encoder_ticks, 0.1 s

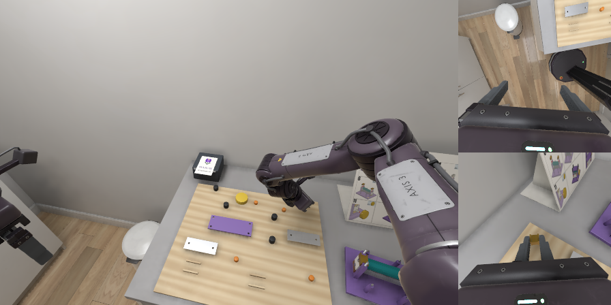R joints 89 35 -134 73 -74 -25 -140, 518 -463 93, 8 -70 -71, -99 -12 1, 19. L joints 145 47 -139 111 -73 31 98, 453 271 351, 0 0 -100, -71 -70 1, 110. Torso joints 878. Base. Camera 138 -27 739, 73 -25 -64, -32 -95 0
3055,2444,525,2880,1207,1758,455,19,3694,2578,467,3313,1214,2396,3161,110,878,0,0,2048

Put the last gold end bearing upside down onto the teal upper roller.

3137,2522,531,2985,1220,1694,351,10,3695,2577,467,3312,1214,2396,3161,110,878,0,0,2048
